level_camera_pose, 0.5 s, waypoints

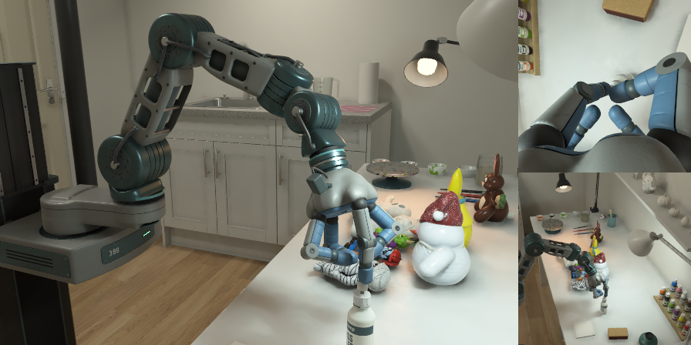R 149 331 645, 25 85 -46, -32 52 80, 2, tips 0 0 157, 21 0 124, 0 21 124, -21 0 124. Camera 1244, -1 26 97, 100 2 0
R537583411525585454468552580002t500500500i500500500m500500500r500500500

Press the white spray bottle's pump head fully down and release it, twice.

R537588412525586455468551580002t500501500i500500501m500500501r500500501
